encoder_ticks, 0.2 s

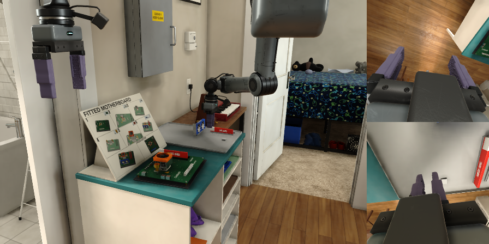R joints -3 2 54 88 -58 -85 13, 282 -503 875, 1 1 -100, -15 -99 -1, 19. L joints 127 63 -133 105 -77 13 128, 450 419 1219, 0 0 -100, 0 -100 0, 94. Torso joints 630. Base. Camera 65 946 1321, 23 -93 -28, -97 -24 0
2012,2068,2661,3048,1386,1078,2196,19,3490,2762,534,3241,1176,2196,3499,94,630,0,0,2048

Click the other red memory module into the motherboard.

2023,2119,2718,2990,1372,1094,2156,19,3489,2761,534,3241,1176,2196,3499,94,630,0,0,2048
